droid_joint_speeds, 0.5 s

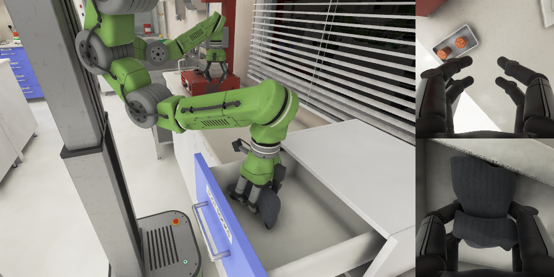R joints 47 -36 68 76 128 138 60, 300 -435 955, 0 0 -100, 94 35 0, 18, tips 19 -21 146, 18 13 146, -18 15 147, -18 -15 147. L joints 11 -29 86 56 117 152 -104, 448 269 1040, 0 0 -100, 86 -50 0, 36, tips 19 26 147, 18 -26 146, -18 -26 147, -18 26 147. Torso joints 821. Base. Camera 76 -756 1367, 26 81 -52, 95 -31 -2

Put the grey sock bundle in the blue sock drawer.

[0.00, 0.00, -0.01, 0.01, 0.00, -0.01, 0.00, 0.33, 0.000, -0.072, 0.005, 0.000, 0.087, 0.005, 0.000, 0.089, 0.005, 0.000, -0.088, 0.005, 0.00, 0.00, 0.00, 0.00, 0.00, 0.00, 0.00, 0.71, 0.000, 0.000, 0.000, 0.000, 0.000, 0.000, 0.000, 0.000, 0.000, 0.000, 0.000, 0.000, 0.000, 0.000, 0.000, 0.000]
